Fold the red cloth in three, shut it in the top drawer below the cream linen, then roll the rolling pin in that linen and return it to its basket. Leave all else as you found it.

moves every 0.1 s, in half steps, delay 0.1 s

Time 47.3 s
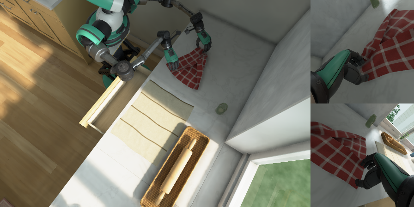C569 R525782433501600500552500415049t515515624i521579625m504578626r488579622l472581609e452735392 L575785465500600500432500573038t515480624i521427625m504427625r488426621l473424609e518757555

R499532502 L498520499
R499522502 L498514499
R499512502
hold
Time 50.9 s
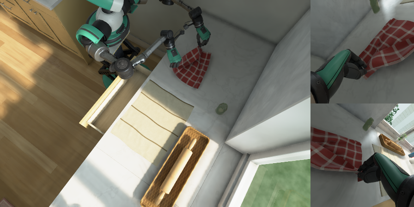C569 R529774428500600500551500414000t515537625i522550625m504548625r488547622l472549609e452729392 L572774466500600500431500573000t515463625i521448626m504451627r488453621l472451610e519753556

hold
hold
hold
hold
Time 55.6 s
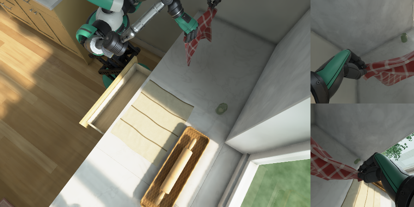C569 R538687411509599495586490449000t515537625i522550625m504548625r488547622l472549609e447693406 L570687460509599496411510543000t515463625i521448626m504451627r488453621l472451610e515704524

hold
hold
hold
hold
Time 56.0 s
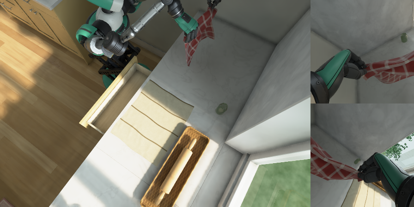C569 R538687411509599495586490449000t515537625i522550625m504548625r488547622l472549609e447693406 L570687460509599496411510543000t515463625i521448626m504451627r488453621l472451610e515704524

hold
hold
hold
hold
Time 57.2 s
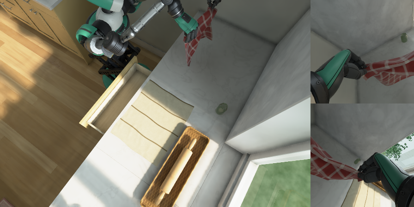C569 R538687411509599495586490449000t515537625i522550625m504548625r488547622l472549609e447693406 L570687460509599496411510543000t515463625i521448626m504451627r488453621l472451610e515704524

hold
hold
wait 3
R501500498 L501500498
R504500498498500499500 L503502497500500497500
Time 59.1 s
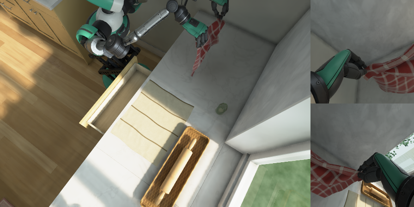C569 R553688404529594483581466452000t515537625i522550625m504548626r488547622l472549609e448696405 L583698450531594485416534541000t515463625i521448626m504451627r488453621l472451610e520716527

R536502481490500484500 L532534475490500484500
R534502482490500484500 L531534477493500483500
R534502485490500484500 L530534478493500483500
R533502484492500485500 L528534480492500485500
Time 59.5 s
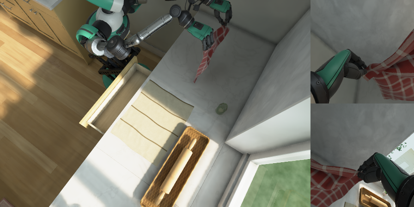C569 R560688400538590477577455454000t515537625i522550625m504548626r488547622l472549609e450699404 L589704446540589480419545539000t515463625i521448626m504451627r488453621l472451610e522723528

R532504485493500486500 L526534480493500486500
R529504488492500488500 L524534481495500488500
R528506490492500488500 L523534480495500488500
R528510490494500489500 L523536483494500489500e502520504
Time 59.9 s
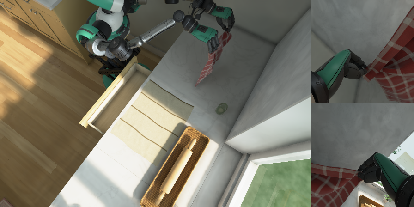C569 R567689397548583472572445457000t515537625i522550625m504548626r488547622l472549609e452701405 L596711441550583477425555536000t515463625i521448626m504451627r488453621l472451610e523728528

R528516490494500489500 L523538483494500489500
R528520492494500489500 L523538486494500489500
R522524496494500492500 L516542488497502492500
R515526498497500495500 L511538491497500495500
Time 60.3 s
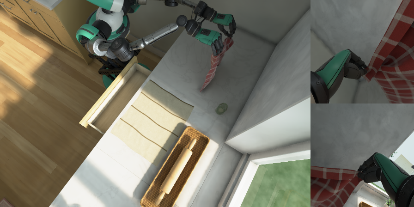C569 R573691395554578468567438460000t515537625i522550625m504548626r488547622l472549609e453704405 L601719437556578473429562534000t515463625i521448626m504451627r488453621l472451610e523733529

R507516498 L505524497498500496500
L501508498
hold
hold
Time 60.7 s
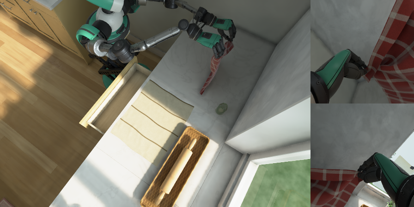C569 R576695394555576467566436461000t515537625i522550625m504548626r488547622l472549609e454706404 L603724436558576472431565533000t515462625i521448626m504451627r488453621l472451610e523736529

hold
hold
hold
hold
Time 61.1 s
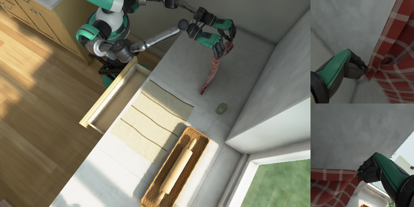C569 R576695394555577467566436461000t515537625i522550625m504548626r488547622l472549609e454706404 L603724436558576472431565533000t515462625i521448626m504451627r488453621l472451610e523736529

hold
hold
hold
hold
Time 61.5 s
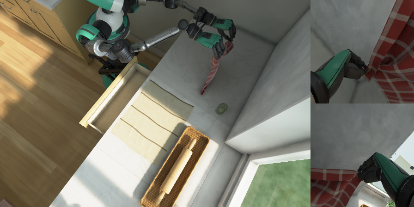C569 R576695394555577467566436461000t515537625i522550625m504548626r488547622l472549609e454706404 L603724436558576472431565533000t515462625i521448626m504451627r488453621l472451610e523736529

hold
hold
hold
hold
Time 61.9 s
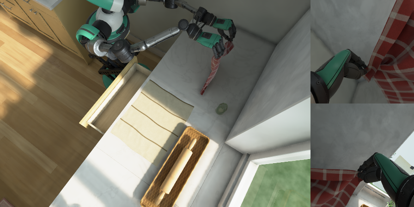C569 R576695394555577467566436461000t515537625i522550625m504548626r488547622l472549609e454706404 L603724436558576472431565533000t515462625i521448626m504451627r488453621l472451610e523736529

hold
hold
hold
hold
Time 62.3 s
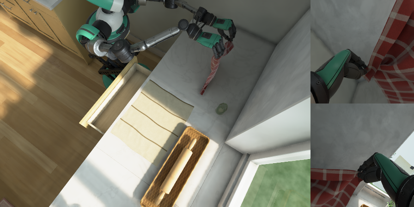C569 R576695394555577467566436461000t515537625i522550625m504548626r488547622l472549609e454706404 L603724436558576472431565533000t515462625i521448626m504451627r488453621l472451610e523736529

hold
hold
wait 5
R488514508502500501500 L488514508502500501500
R474528517503500503500 L474530517502500504500
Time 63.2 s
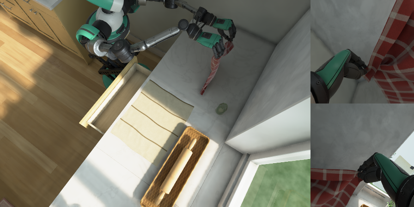C569 R576695394555577467566436461000t515537625i522550625m504548626r488547622l472549609e454706404 L603724436558576472431565533000t515462625i521448626m504451627r488453621l472451610e523736529

R459540525503500505500e476518455 L459540525502500507500
R451540532503500508500e472516457 L452542530503500508500
R449544535505500510500 L450546533505500510500
R447546536506500511500 L450548533506500511500
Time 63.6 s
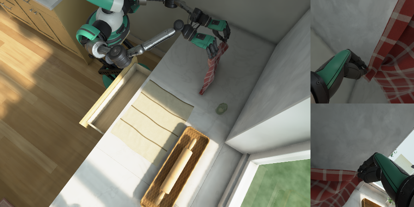C569 R569702398553579469568438460000t515537625i522550625m504548626r488547622l472549609e449708396 L596731441556579473429562534000t515462625i521448626m504451627r488453621l472451610e523741536

R447552539508500515500 L447556533508500515500
R445554542510500516500 L446562535508500518500
R441558547511500518500 L443566538508500521500e493514547
R438560547511500520500 L440568541510500522500
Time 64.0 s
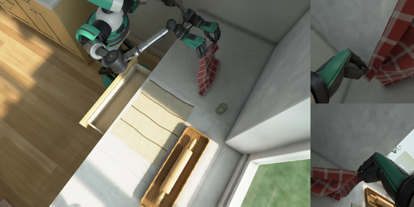C569 R558713406546584472572446457000t515537625i522550625m504548626r488547622l472549609e445710390 L585742447549584477424554536000t515462625i521448626m504451627r488453621l472451610e522746545

R437560548513500522500 L438570541510502522500
R435562550514500523500 L438572541512502523500
R437564548514500523500 L439572540512500523500
R437566548514498523500 L440570538513500525500
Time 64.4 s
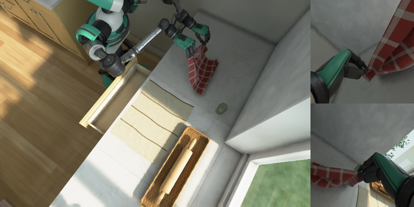C569 R545725416535591480578460453000t515537625i522550625m504548626r488547622l472549609e441712386 L573756456536592482417540540000t515462625i521448626m504451627r488453621l472451610e520749555

R438566544514500523500 L444570536512500523500
R439564542512500523500 L447566536512500523500
R443562538511500520500 L450560533510500522500e489504528
R444562534511500520500 L454554529511500520500e492500525
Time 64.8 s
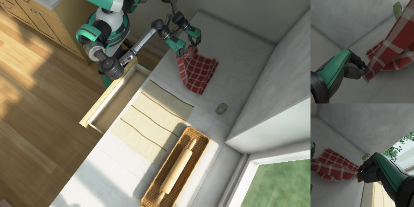C569 R532739425521597488583476450000t515538625i522550625m504548626r488547622l472549609e440716384 L561771464522597490412524542000t515462625i521448626m504451627r488453621l472451610e517752562

R448560526511500518500 L461548527510500519500
R451556523510500516500 L467542522508500515500
R457552516507500514500 L476530516505500512500
R462550510506500511500 L482522511505500510500
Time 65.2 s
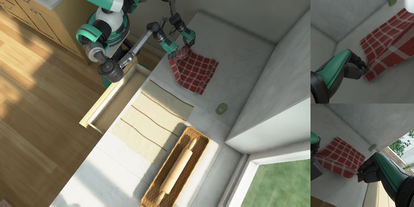C569 R521751430509599495585489449000t515538625i522550626m504548626r488547622l472549609e438720382 L552781469509599496410510543000t515462625i521448626m504451627r488453621l472451610e515753566

R466554505503498508500 L488514508503500508500
R470558501503500505500 L493510505505500507500
R475562502503500505500 L496506505503500505500
R477564502503500505500 L497506503502500504500
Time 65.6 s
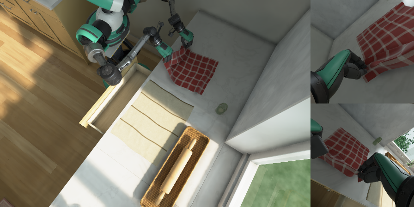C569 R514762432504600498586496449000t515538625i522550626m504548626r488547622l472549609e436724379 L549784471503600498410504543000t515462625i521448626m504451627r488453621l472451610e515753567

R479562503 L497504503502500504500
R483556501503500503500 L497504503
R487542499 L499502504502500501500
R490528499
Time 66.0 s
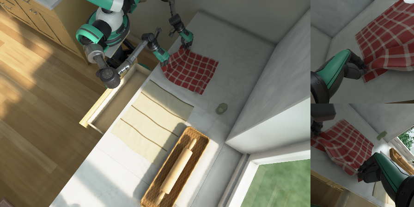C569 R510775432501600500586499449000t515538625i522550626m504548626r488547622l472549609e433729377 L549785472501600500410501543000t515462625i521448626m504451627r488453621l472451610e515753567

R494514500
hold
hold
hold
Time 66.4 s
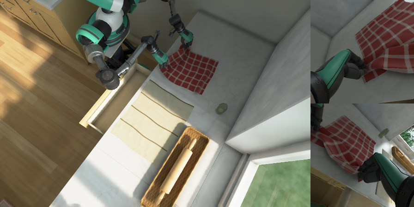C569 R508779432501600500586500449000t515538625i522550626m504548626r488547622l472549609e433731377 L549786472500600500410500543000t515462625i521448626m504451627r488453621l472451610e515753567

R496498502t501516494i498492497m500497498r499503500l499503501 L495500503t501484494i499507497m501504497r500497501l500497500
R490498505t500501499i499507501m499511501r499512501l497512502 L490500505t500499498i500494500m500490500r499488502l498488502
R486498509t500483500i500522501m500524501r499527501l498524501 L486500509t500517500i500479500m500477500r498470502l498475501
R485498511t500476500i500527500m500527500r500528501l501525500 L484498510t499524500i500476500m500474500r499469501l500475500
R482498511t500478500i500521499r501518499l502517499 L482498511t499522501i500480500m500484499r501481498
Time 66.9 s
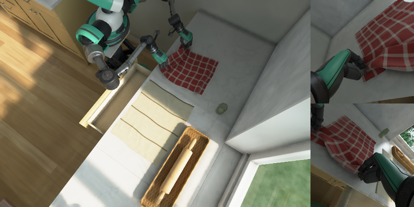C569 R507779433501600500586500449008t515536624i521558627m503559626r486560623l469561611e432731377 L547786473501600500410500543009t516464624i521440626m504441626r486439624l470438611e514753568

R482494511i500511499m500510499r501508499l501509499 L482494511t500511500m500490499l502491499
R488480508t500497500l501506499 L488484508l501495499
R499462502i500501500 L496470502
R515444489l501502499 L505450497
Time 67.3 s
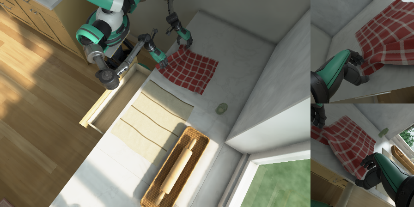C569 R504777435501600500586500449050t515514624i521579626m504579625r487579622l471580610e432731377 L544785475501600500410501543049t515486625i521421626m504421626r487420622l472420610e513753570

R534438476 L515436489500502500500
R557454459499502502500 L537440476500506500500
R576478447 L557454462500508500500
R587496440500504500500 L571468455500510500500e522488447
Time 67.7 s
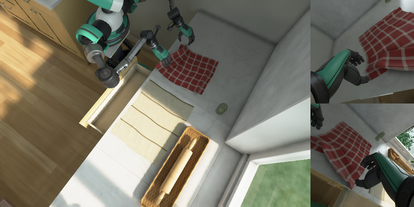C569 R510766431500600500586500448050t515514625i521579626m504579625r487579622l472582609e433726377 L547774473501600500411501545051t515486625i521421626m504420626r487420622l472419609e516750566

R586502437 L572476454500510500500e520486446
R581502441 L567482457500508500500
R574502445498502499500 L558484463498508499500
R564502455 L549486468498506499500
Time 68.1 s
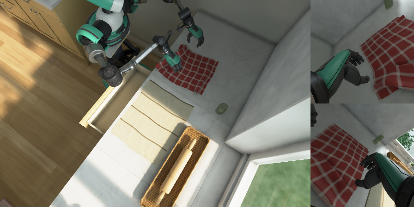C569 R527766419499600500585501447050t515515625i521579626m504579625r487579622l472582609e437727380 L561768464499600501414499551051t515486625i521421626m504420626r487420622l472419609e520748555

R554502462500502497500 L541488475500506497500
R541500472500502497500 L530492481
R528500480 L522494487498502499500
L511496494498502499500
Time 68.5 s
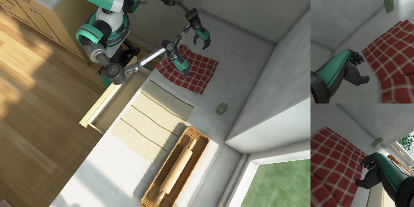C569 R538766411500600500584500446050t515515625i521579626m504579625r487579622l472582609e442727383 L570766459500600501416499554051t515486625i521421626m504420626r487420622l472419609e522747548

R504500498
hold
hold
L500500500
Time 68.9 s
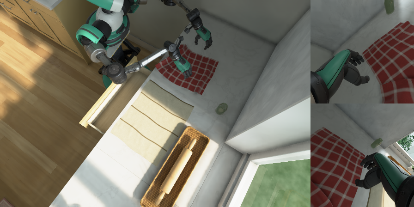C569 R540766410500600500584500446050t515515625i521579626m504579625r487579622l472582609e443728384 L571766458500600500416500555051t515486625i521421626m504420626r487420622l472419609e522746547

R504506493 L500508494500498500500
R512518484500498500500 L502520486500494500500
R521536470500494500500 L504540474500488500500
R530550460500492500500 L506554466500484500500
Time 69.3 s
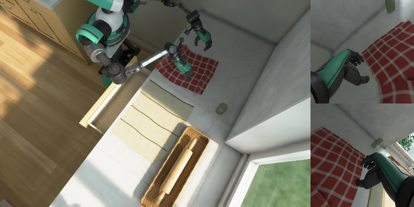C569 R542768408500600500585500447050t515515625i521579626m504579625r487579622l472582609e443728384 L571768456500600500415500553051t515486625i521421626m504420626r487420622l472419609e522747546

R530560457500492500500 L505562464500484500500
R526560464500494500500 L504562471500486500500
R515556476 L502556483e495516488
R506548490500498497500 L501548493498496499500e497512497
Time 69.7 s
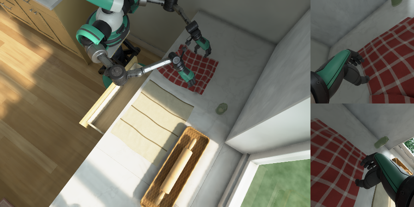C569 R547780400499600500587501451050t515515625i521579626m504579625r487579622l472582609e444733384 L572781450500600500410500543051t515486625i521421626m504420626r487420622l472419609e521751540

R501540496 L500538500
R498534499 L499532502
R500520500500500500500 L500518500
L500508500
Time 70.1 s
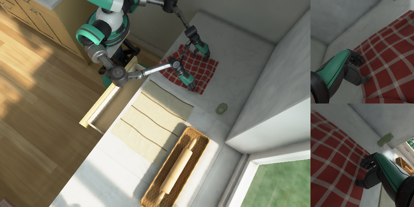C569 R548788399501600500587499451050t515514625i521579626m504579625r487579622l472582609e444737384 L573788449500600499409500542051t515486625i521421626m504421625r487420622l472419609e521754540

L500506500
R500508500 L500506500
Rt500499500
Rt500503500i500497500m500498501r500497500l500496500 Lt500496500i500503500m500503500r500503500l501502500
R499508502t500505500i500495500m500495500r500494500l500494500 L499506502t500494500i500506500m500505500r500505500l501504500
R495508503i500495500l500494500 L496506502i500506500m500505500r500505500
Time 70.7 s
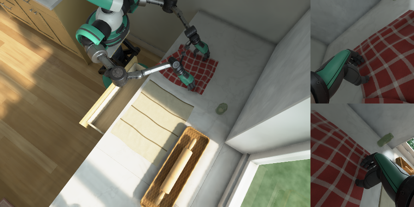C569 R548788399501600500587499451048t515515625i521578626m504579625r487578622l472579609e444737384 L572788449500600499409500543048t515485625i521422626m504422625r487422622l472420609e521754540

R492508503t500505500i500494500m500495500r500494500l500494500 L495506503t500495500i500507500m500505500r500505500l500504500
R493510502t501504500i500494500m500495500r500494500l500494500 L495506503t500495500i500507500m500505500r500505500l500504500
R495510503t500504500i500494500m500495500r500494500l500494500 L495506503t500495500i500507500m500505500r500505500l500504500
R493510505t500504500i500494500m500495500r500494500l500495500 L495508503t500495500i500508499m500505500r500505500l500504500
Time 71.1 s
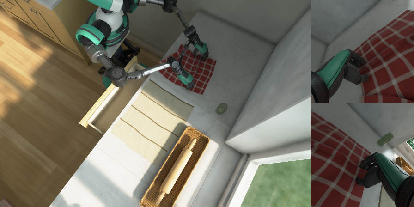C569 R547788400501600500587499451037t515520624i521573626m504573625r487571622l472572609e443737384 L571788450500600499409500543036t515480625i521429626m504428625r487427622l473424609e521754540

R493510505t500504500i500494500m500495500r500494499l500495500 L495508503t500495500i500508499m500505500r500505500l500504500
R492510503t500504500i500494500m500495500r500494499l501495500 L495508503t500495500i500507500m500505500r500505500l500504500
R493510505t500504500i500493500m500495500r500494500l501495500 L495508503t500495500i500505500m500505500r500505500l500505500
R493510505t500504500i500493499m500495500l500495500 L495508503t501495500i500505500m500505500r500505500l500505500
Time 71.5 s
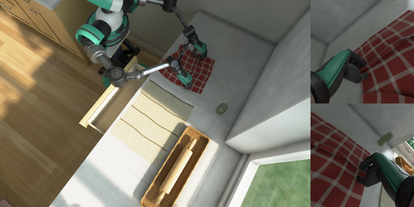C569 R545788401501600500587499451024t515527624i521565626m504565625r487562621l472565609e442737383 L570788450500600499409501543022t514474624i521439626m504435625r487435622l473430609e520755541

R493510502t500504500i500493499m500495500r500495500l500495500 L495508503t501495500i500506500m500505500r500505500l500505500
R493510502t501504500i500494500m500495500r500494500l500495500 L495508503t501495500i500506500m500505500r500505500l500506500
R493510502t500503500m500496500r500495500l500495500 L495508503t500495500i499506500m500505500r500506500l500506500
R493510505t500504500i500495500m500496500r500495500l500495500 L495508503t500495500i499506499m500505500r500506500l500506500
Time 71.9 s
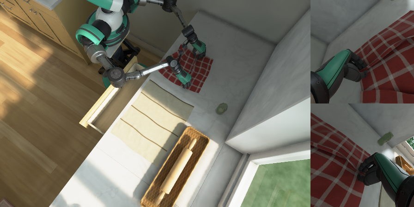C569 R544788401501600500587499451011t515532624i521557625m504559625r487556622l472558609e441737382 L568788451500600499409501542010t515468624i522446626m504441626r487441622l472437610e520755542

R493510505t500504500i500495500m500496500r500494500l500495500 L495508503t500495500i500507498m500506500r500506500l500506500
R493510505t500504500i500495500m500496500r500494500l500495500 L495508503t500495500m500506500r500506500l500506500
R492510503t500504500i500495499m500496500r500495500l500495500 L493508505502500501500t500494500m500506500r500506500l500506500
R492510503t500504500i500494498m500496500 L493510505t500493499m500506499r500505500l500506500
